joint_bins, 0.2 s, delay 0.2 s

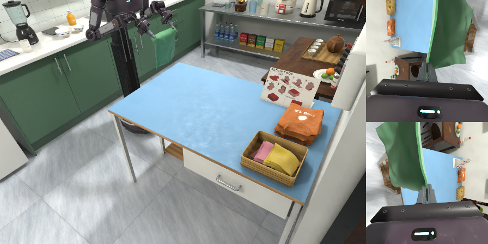R joints -20 21 -11 141 -24 -67 -44, 430 -120 1085, 70 21 -68, 69 0 72, 3. L joints -22 11 -23 140 15 -68 -86, 431 105 1085, 70 -21 -68, -70 1 -72, 3. Torso joints 872. Base. Camera 1709 -1427 1739, -49 60 -63, 81 59 -6

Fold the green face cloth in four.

128 128 128 128 128 128 128 0 128 128 128 128 128 128 128 0 128 128 128 128
